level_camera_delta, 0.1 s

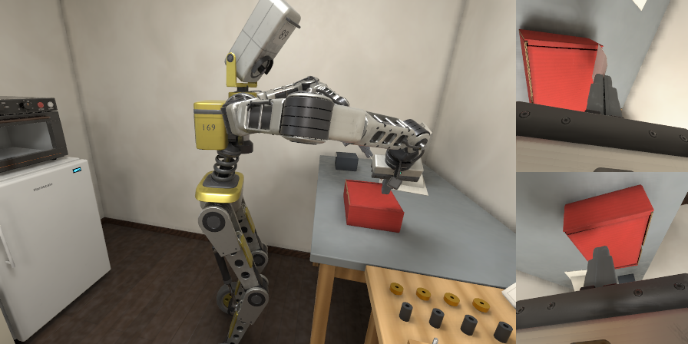R 381 275 667, 15 85 51, -96 1 27, 0. L 421 227 899, 59 79 -16, 77 -61 -21, 0. Base. Camera 418, 1 32 95, 100 -2 0

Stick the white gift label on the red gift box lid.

R500500500500500500501 L498500446499501497499
